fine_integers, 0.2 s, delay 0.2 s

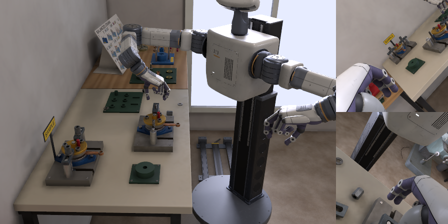R 385 -154 128, -1 0 -100, -83 56 1, 57, tips 15 11 125, 24 83 126, 7 84 125, -10 40 66, -21 39 59. L 416 528 280, 18 -26 -95, -53 79 -31, 38, tips 15 -20 124, 24 -73 125, 6 -73 125, -10 -40 66, -22 -39 59. Camera 1179 1046 842, -51 -71 -48, -81 59 -1
38459,-15436,12818,14667,-27675,-148,5701,1529,1116,12463,2406,8283,12550,675,8351,12549,-982,4035,6561,-2144,3910,5946,41573,52800,27976,-8873,28798,-4619,3798,1509,-2027,12442,2378,-7301,12497,601,-7349,12501,-976,-3989,6607,-2170,-3872,5938

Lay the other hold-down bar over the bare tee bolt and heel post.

34172,-21983,8833,16493,-26743,-56,5799,1543,1080,12460,2404,8314,12550,672,8371,12546,-989,4041,6545,-2096,3899,5939,41518,52753,28019,-8855,28802,-4602,3793,1541,-1955,12466,2374,-7296,12500,601,-7341,12502,-982,-4043,6551,-2152,-3873,5942
